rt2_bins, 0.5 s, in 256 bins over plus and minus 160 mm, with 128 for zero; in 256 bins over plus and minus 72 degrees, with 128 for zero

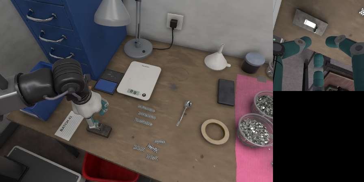R 476 398 151, -1 9 -100, 100 -5 -2, 28, tips 0 -22 147, 19 11 147, -19 11 147. Camera 756 179 727, -26 52 -81, 93 37 -6

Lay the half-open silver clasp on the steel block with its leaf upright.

1 128 128 128 128 128 128 204 128 128 128 128 128 128 128 128 128
